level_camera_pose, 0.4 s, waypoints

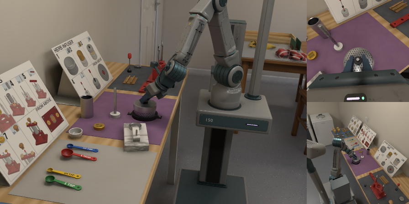R -13 570 1377, -53 73 43, 63 0 77, 25. Base. Camera 651, 2 39 92, 100 -4 0
R497643594447573543563500577025 B500500500

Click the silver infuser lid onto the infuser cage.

R497641594448574542563501577000
